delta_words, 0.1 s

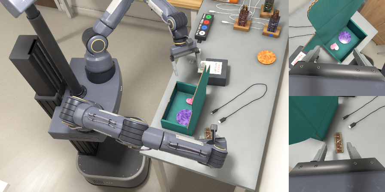R 107 1267 575, -2 74 67, 100 1 2, 59. L 39 1137 860, 14 84 -53, -94 -5 -33, 100. Base. Camera 2178, -12 83 54, 99 14 0

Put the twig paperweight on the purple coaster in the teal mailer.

R right 7 up 3 away 2 ccw 1 L right 20 up 12 away 26 tipnear 1 cw 9 B500500500
